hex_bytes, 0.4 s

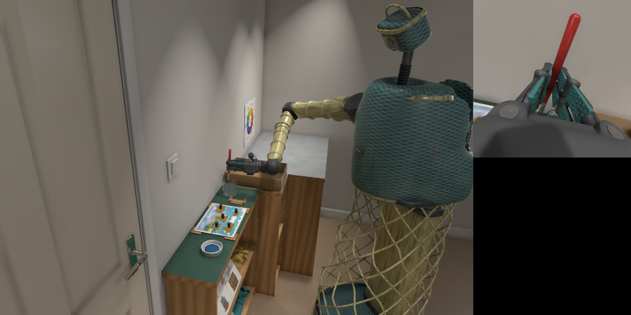R -29 734 1658, -96 7 27, 27 0 96, 12. Camera 944, 0 38 92, 100 -1 0

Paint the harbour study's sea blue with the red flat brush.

77637B7587FF800800FFE
